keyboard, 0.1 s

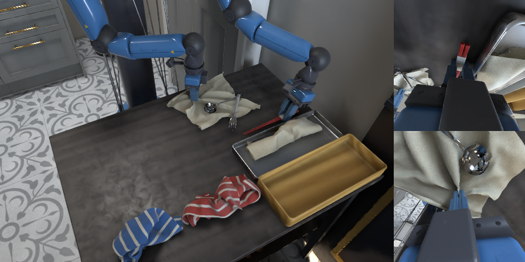R -13 768 829, 0 100 0, -18 0 -98, 2. L 305 775 740, -27 95 -14, 46 0 -89, 16. Base. Camera 790, 0 76 65, 100 1 0

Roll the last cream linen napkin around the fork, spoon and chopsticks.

R> z2 L> z15
